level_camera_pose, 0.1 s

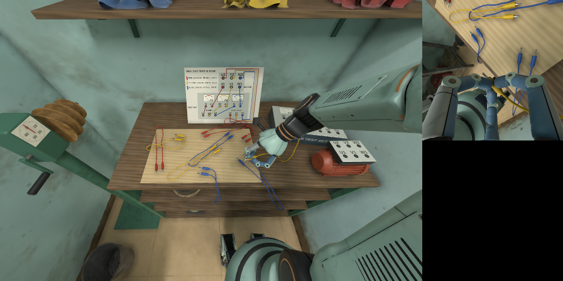R 151 472 273, -48 87 -5, 86 48 16, 8, tips 0 -10 131, 11 5 132, -13 6 132. Base. Camera 1521, 0 80 60, 100 0 0
R538618318452587495586548516008t500500500i500500500m500500500 B500500500

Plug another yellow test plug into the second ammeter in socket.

R546609325462592503592537514000i490499493m510498493
